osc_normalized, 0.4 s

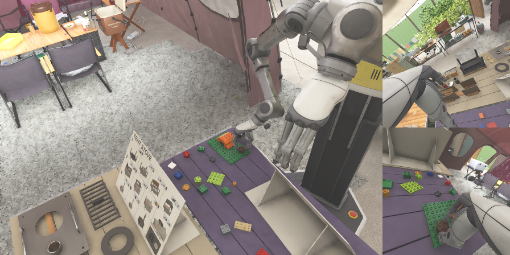R 265 -343 33, 21 12 -97, 54 -84 1, 18, tips 15 26 134, 17 72 135, 7 49 68, -11 47 60. L 659 45 623, 0 0 -100, -100 0 0, 104, tips 9 10 133, 25 -112 135, 7 -113 135, -11 -113 131. Base. Camera 1090 191 1057, -51 -54 -67, -68 73 -7

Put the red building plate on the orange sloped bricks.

[0.003, 0.004, 0.222, 0.004, 0.003, 0.000, 0.61, 0.000, 0.000, 0.000, -0.001, 0.022, 0.000, 0.000, -0.005, 0.039, 0.000, -0.019, 0.037, -0.002, -0.001, 0.001, 0.000, 0.000, 0.000, -1.00, 0.000, 0.000, 0.000, 0.000, 0.000, 0.000, 0.000, 0.000, 0.000, 0.000, 0.000, 0.000, 0.000, 0.000, 0.000]
